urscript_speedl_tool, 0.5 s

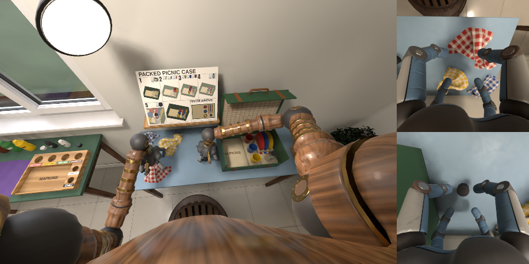R 58 919 385, 0 100 0, -78 1 63, 75, tips 0 -47 179, 47 0 179, 0 47 179, -47 0 179. L -276 828 294, 0 100 0, -63 0 -78, 99, tips 0 59 179, 60 0 178, 0 -60 178, -60 0 179. Base. Camera 1007, 0 84 54, 100 0 0

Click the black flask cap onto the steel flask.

speedl(in_tool([0.000, 0.000, 0.014, 0.00, 0.00, 0.00]), a=5) # right
rq_move(159) # right
set_thumb([0.000, 0.000, 0.000]) # right
set_index([-0.004, 0.000, 0.000]) # right
set_middle([0.000, -0.004, 0.000]) # right
set_ring([0.004, 0.000, 0.000]) # right
speedl(in_tool([0.000, 0.000, 0.000, 0.00, 0.00, 0.00]), a=5) # left
rq_move(125) # left
set_thumb([0.000, 0.000, 0.000]) # left
set_index([0.000, 0.000, 0.000]) # left
set_middle([0.000, 0.000, 0.000]) # left
set_ring([0.000, 0.000, 0.000]) # left
set_base([0.000, 0.000, 0.000])
